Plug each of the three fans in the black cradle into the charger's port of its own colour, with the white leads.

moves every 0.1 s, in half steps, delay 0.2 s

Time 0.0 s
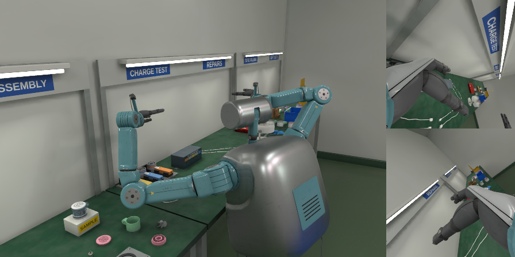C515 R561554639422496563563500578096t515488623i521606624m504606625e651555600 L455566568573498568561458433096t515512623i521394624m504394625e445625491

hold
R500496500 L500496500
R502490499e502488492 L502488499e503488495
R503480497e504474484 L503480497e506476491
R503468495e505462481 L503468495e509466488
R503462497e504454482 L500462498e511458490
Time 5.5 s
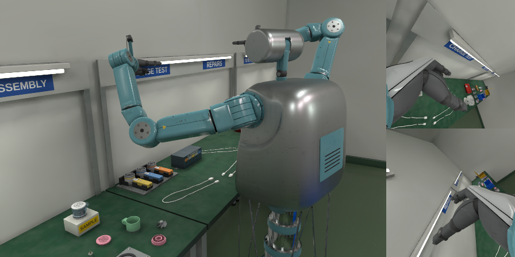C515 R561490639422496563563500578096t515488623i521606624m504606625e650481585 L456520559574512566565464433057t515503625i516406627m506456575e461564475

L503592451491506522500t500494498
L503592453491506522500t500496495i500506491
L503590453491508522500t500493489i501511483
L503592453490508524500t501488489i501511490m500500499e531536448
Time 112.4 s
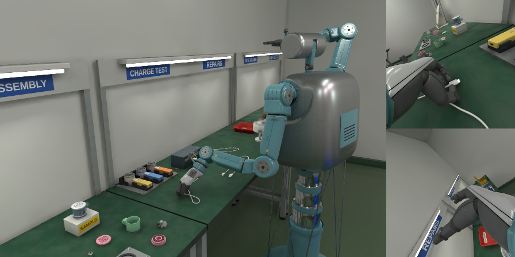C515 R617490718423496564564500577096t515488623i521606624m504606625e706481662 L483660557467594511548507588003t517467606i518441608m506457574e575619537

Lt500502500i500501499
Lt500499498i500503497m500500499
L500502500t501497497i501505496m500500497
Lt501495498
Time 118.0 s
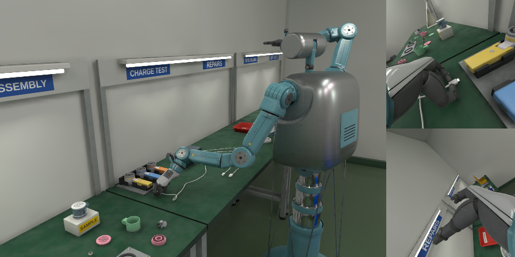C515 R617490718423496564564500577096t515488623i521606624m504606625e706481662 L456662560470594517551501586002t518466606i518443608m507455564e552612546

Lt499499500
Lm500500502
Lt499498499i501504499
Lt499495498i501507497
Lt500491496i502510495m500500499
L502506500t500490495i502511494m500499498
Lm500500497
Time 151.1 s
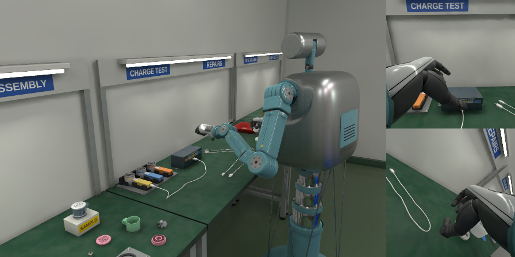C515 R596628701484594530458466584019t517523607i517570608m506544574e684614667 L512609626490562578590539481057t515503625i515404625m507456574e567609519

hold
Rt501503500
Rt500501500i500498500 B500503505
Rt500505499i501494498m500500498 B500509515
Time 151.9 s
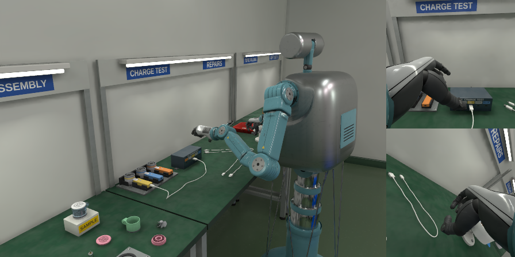C515 R582628693482594529452466581012t517527606i517566607m506543574e673614665 L504609611484562577591539488057t515503625i515404625m507456574e567609509

Ri500501500 B500539565
B500542570
B500544574
B500545575
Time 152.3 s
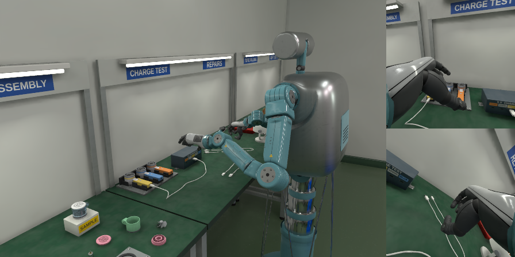C515 R549628667477594525437466569014t517527606i517567607m506544574e643614658 L489609572469562572592539506057t515503625i515404625m507456574e571609484

B499544573
B499542570
B500539565
R501500502500500500500 B501534557
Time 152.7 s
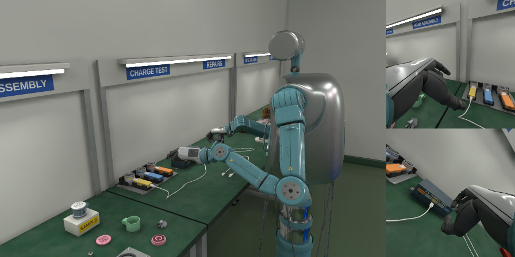C515 R519628630472594519422466553014t517527606i517567608m506544574e613614642 L482609523454562563588538527057t515503625i515404625m507456574e582609456

B501528548
B500522538
B500516527
B500509515
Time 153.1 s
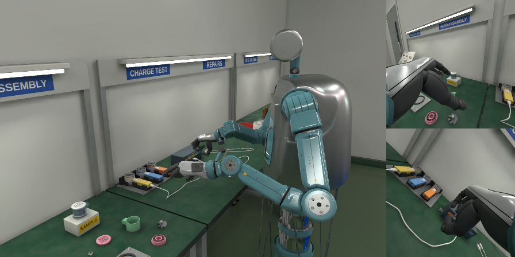C515 R503628601469594515415466541014t517527606i517567608m506544574e594614628 L484609490444562555583538540057t515503625i515404625m507456574e593609440

R500500502
hold
hold
hold
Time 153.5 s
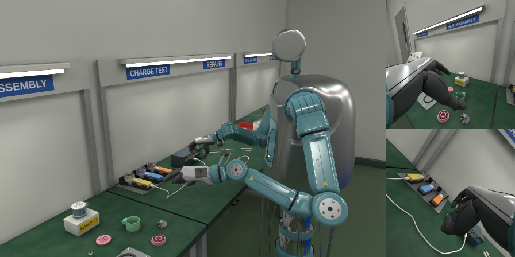C515 R501628596469594514414466538014t517527606i517567608m506544574e591614626 L485609485443562554582539543057t515503625i515404625m507456574e595609437

hold
R505504515498504500500
R510508535494510501500
R516514561489518502500
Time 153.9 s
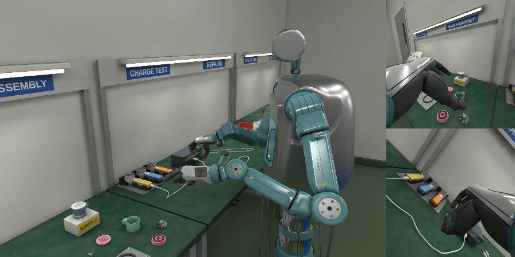C515 R502628598469594513414466539014t517527606i517567608m506544574e592614626 L485609485443562554582539543057t515503625i515404625m507456574e595609437

R520518583487524501500
R524522598485526501500e548486540
R527524605485528503500e550482543
R528524607485530503500e549480538
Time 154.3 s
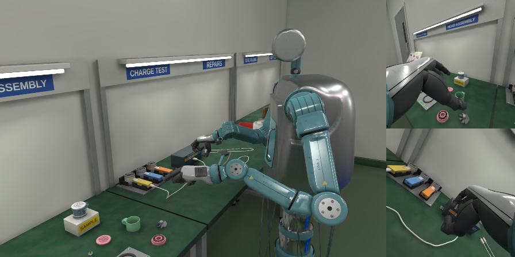C515 R506632613470595509422470555014t517527606i517567608m506544574e601612632 L485609485443562554582539543057t515503625i515404625m507456574e595609437

R527524605484530500500e544482531
R527524605484530500500e541482526
R527524605485530503500e538482523
R529524605485530503500e534482522
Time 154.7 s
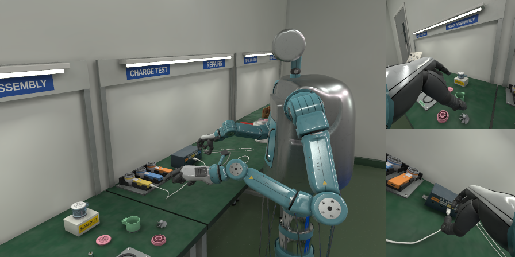C515 R511637636471595504436477574014t517527606i517567608m506544574e610608640 L485609485443562554582539543057t515503625i515404625m507456574e595609437

R529524605485530501500e526482519
R527522605485530501500e521484515
R525522603485528503500e518486512
R526522597486528505500e514490510
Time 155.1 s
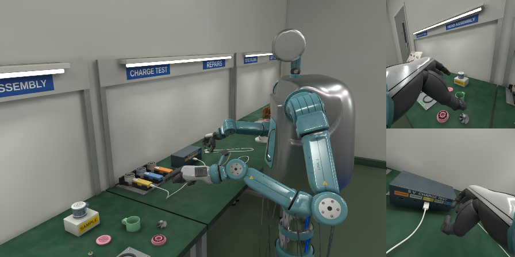C515 R517642658470595500455486588014t517527606i517567608m506544574e617604644 L485609485443562554582539543057t515503625i515404625m507456574e595609437

R525522592488528505500e510492509
R524522590488526507500
R522520588490524508500
R523518584492524508500
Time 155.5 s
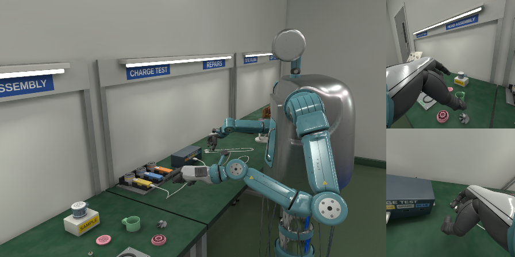C515 R523647678465594496473494596014t517527606i517567608m506544574e619602646 L485609485443562554582539543057t515503625i515404625m507456574e595609437

R521518577492522506500
R515514559493518504500
R509508539495512503500
R506504518
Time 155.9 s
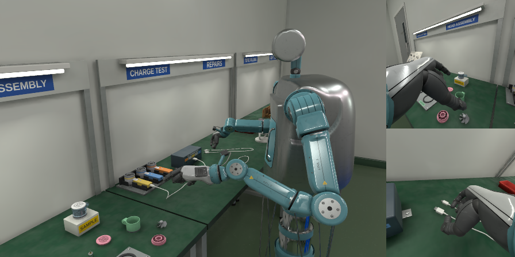C515 R527651694460592496489499599014t517527606i517567608m506544574e618602647 L485609485443562554582539543057t515503625i515404625m507456574e595609437

hold
hold
hold
hold
R492514498500498500500
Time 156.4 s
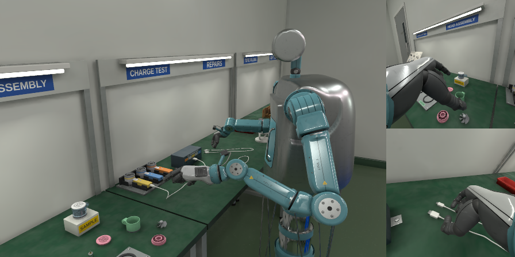C515 R527651696459591496491500600014t517527606i517567608m506544574e618602647 L485609485443562554582539543057t515503625i515404625m507456574e595609437

R486528499500496500500
R482538498500496500500
R482540496500496500500
R488534497e484504496
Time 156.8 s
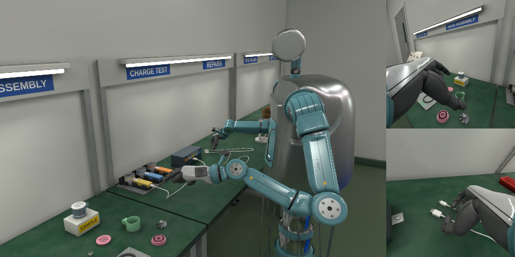C515 R525656696460591495489500599014t517527606i517567608m506544574e615603646 L485609485443562554582539543057t515503625i515404625m507456574e595609437

R492526498
R492516500
R486508499
R486504499
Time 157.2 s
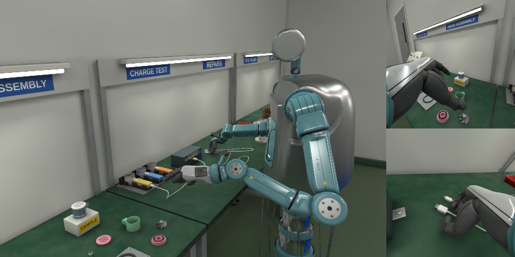C515 R523662695460591495488500599014t517527606i517567607m506544574e611604645 L485609485443562554582539543057t515503625i515404625m507456574e595609437

R488504497
R492504498
hold
Rt501499501
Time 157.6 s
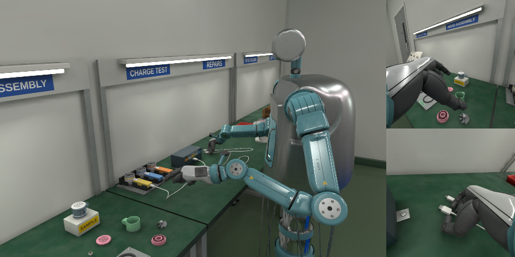C515 R520662695459591495488500599013t517527606i517567607m506544574e609604644 L485609485443562554582539543057t515503625i515404625m507456574e595609437

Rt501502500i500497500
Rt501504500i501495500
Ri500495500
Ri500495500
Rt499502500i500495500
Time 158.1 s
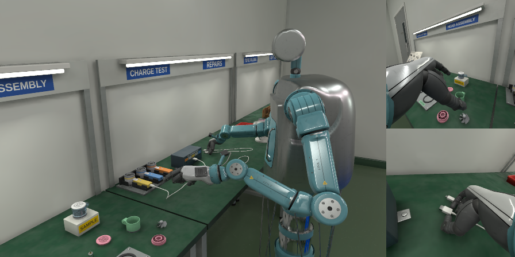C515 R520662695460591495488500599008t518530606i518563607m506543574e609604644 L485609485443562554582539543057t515503625i515404625m507456574e595609437

Rt500502500
Rt500500501i500500501
Rt500501499i500498499m500500499
Rt500504498i501495497m500500497
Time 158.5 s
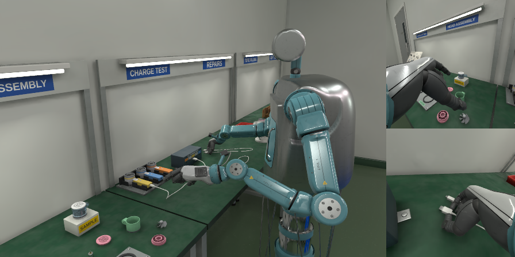C515 R520662695459591495488500599005t518532606i518560608m506543574e609604644 L485609485443562554582539543057t515503625i515404625m507456574e595609437

Rt500507497i501493496
Rm500500497
Rt501508497i502491496m500500497
Rm500500497
Rm500500497
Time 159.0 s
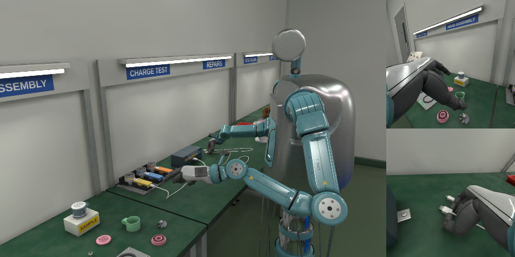C515 R520662695459591495488500599004t518533606i518560607m507544571e609605644 L485609485443562554582539543057t515503625i515404625m507456574e595609437

Rm500500497
hold
R500500500m500500497
R500496500
R505492495t500506497i501492496m500501497
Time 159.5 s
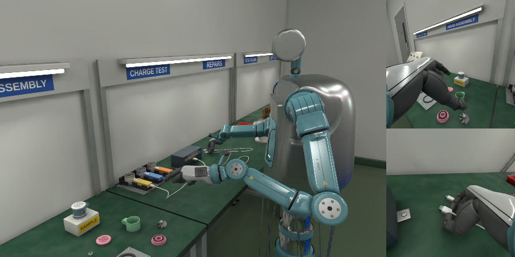C515 R520662695460591495488500599004t519533606i519560608m507544566e609604644 L485609485443562554582539543057t515503625i515404625m507456574e595609437

R516486492t499503498i500495498
R528486484t500502499i500496498m500501499
R540488477
R548492472
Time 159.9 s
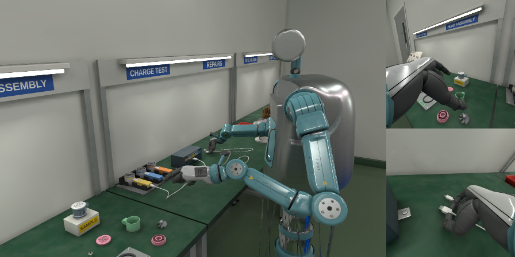C515 R523660693460591495488500599004t518533606i518560608m507545563e613604644 L485609485443562554582539543057t515503625i515404625m507456574e595609437

R550492471
R547492468
R541490466500502500500
R527484465500510500500e529504482
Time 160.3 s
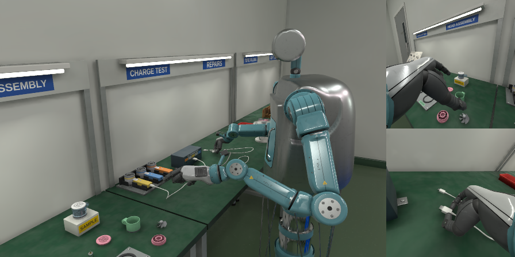C515 R534658687460591495488500599005t519533606i518560608m507545563e625604641 L485609485443562554582539543057t515503625i515404625m507456574e595609437

R509474463500520500500
R491470459502526499500
R476470455502532499500t500503498i501495497
R468478451502536500500t499504498i501494497
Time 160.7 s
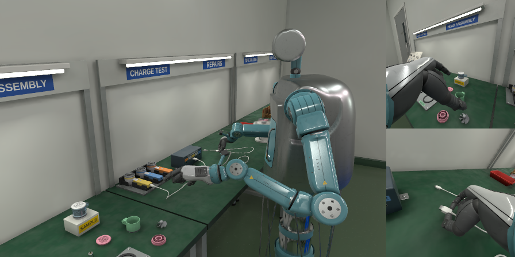C515 R536653679459591501500499600005t519533606i518560608m507545563e627607636 L485609485443562554582539543057t515503625i515404625m507456574e595609437

R463488448500536500500t499505497i501493496
R461500446500536498500t500504498i501494497
R461506446502536499500t500502499i501495498e423524451
R463512446502536500500e427518452
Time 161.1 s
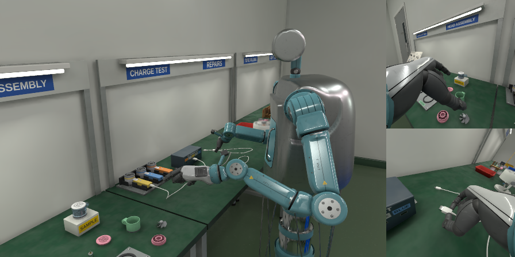C515 R529650669461591512527498596005t518533606i518560608m507545563e613615626 L485609485443562554582539543057t515503625i515404625m507456574e595609437

R466520451502534500500
R473522459500528498500
R480516471500518498500
R488508483500510500500
